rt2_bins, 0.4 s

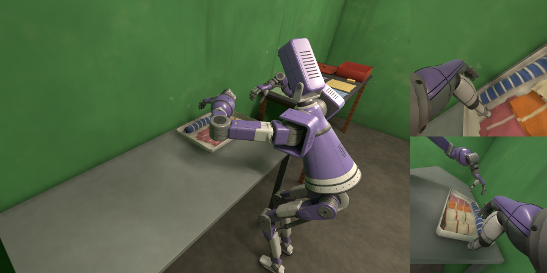R 496 -292 987, 17 41 -90, 34 83 44, 73, tips 15 3 125, 21 90 126, 4 91 125, -12 91 122. L 618 90 996, 26 -3 -97, -96 9 -26, 89, tips 15 5 125, 21 -99 126, 4 -98 125, -13 -99 122. Base. Camera -194 1142 1702, 51 -65 -56, -77 -64 5

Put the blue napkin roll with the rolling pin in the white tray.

0 128 128 128 128 128 128 61 128 128 128 128 128 128 128 128 128 128 128 128 95 177 140 127 118 135 0 128 130 128 128 126 128 128 125 128 128 125 128 128 128 128
